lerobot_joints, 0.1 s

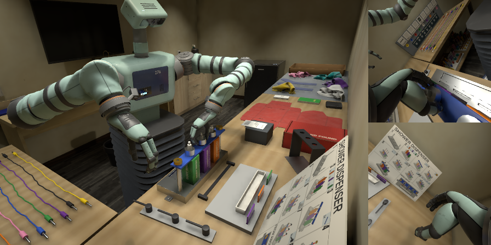R joints 61 72 -31 98 97 -93 58, 569 -327 283, 0 0 -100, 100 9 0, 48, tips 13 9 105, 20 69 105, 6 70 105. L joints 85 46 -76 104 116 -58 -8, 423 -9 158, -1 1 -100, 7 100 1, 39, tips 13 -13 104, 21 -65 105, 5 -65 105. Torso joints 254. Base. Camera 943 -502 544, -72 57 -40, 64 76 -6
{"right_j1.pos": 61.0, "right_j2.pos": 71.8, "right_j3.pos": -31.0, "right_j4.pos": 97.6, "right_j5.pos": 97.0, "right_j6.pos": -93.3, "right_j7.pos": 57.8, "right_grip.pos": 60, "right_thumb_x.pos": 12.6, "right_thumb_y.pos": 8.8, "right_thumb_z.pos": 104.5, "right_index_x.pos": 19.6, "right_index_y.pos": 69.4, "right_index_z.pos": 105.2, "right_middle_x.pos": 5.6, "right_middle_y.pos": 70.2, "right_middle_z.pos": 105.3, "left_j1.pos": 84.7, "left_j2.pos": 45.6, "left_j3.pos": -76.2, "left_j4.pos": 104.4, "left_j5.pos": 115.7, "left_j6.pos": -58.3, "left_j7.pos": -7.9, "left_grip.pos": 49, "left_thumb_x.pos": 13.1, "left_thumb_y.pos": -12.7, "left_thumb_z.pos": 104.4, "left_index_x.pos": 20.6, "left_index_y.pos": -64.7, "left_index_z.pos": 104.8, "left_middle_x.pos": 5.4, "left_middle_y.pos": -64.6, "left_middle_z.pos": 105.2, "t1.pos": 254.4, "forward.pos": 0.0, "left.pos": 0.0, "turn_left.pos": 0.0}

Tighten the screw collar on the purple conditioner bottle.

{"right_j1.pos": 61.0, "right_j2.pos": 71.7, "right_j3.pos": -31.1, "right_j4.pos": 97.5, "right_j5.pos": 96.9, "right_j6.pos": -93.4, "right_j7.pos": 57.8, "right_grip.pos": 60, "right_thumb_x.pos": 12.8, "right_thumb_y.pos": 8.9, "right_thumb_z.pos": 104.6, "right_index_x.pos": 19.7, "right_index_y.pos": 69.2, "right_index_z.pos": 105.1, "right_middle_x.pos": 5.5, "right_middle_y.pos": 70.6, "right_middle_z.pos": 105.4, "left_j1.pos": 89.2, "left_j2.pos": 48.7, "left_j3.pos": -82.7, "left_j4.pos": 114.2, "left_j5.pos": 88.8, "left_j6.pos": -50.9, "left_j7.pos": 34.1, "left_grip.pos": 51, "left_thumb_x.pos": 12.8, "left_thumb_y.pos": -12.0, "left_thumb_z.pos": 104.4, "left_index_x.pos": 20.6, "left_index_y.pos": -65.7, "left_index_z.pos": 104.8, "left_middle_x.pos": 5.4, "left_middle_y.pos": -65.6, "left_middle_z.pos": 105.1, "t1.pos": 254.4, "forward.pos": -0.1, "left.pos": 0.0, "turn_left.pos": 0.0}
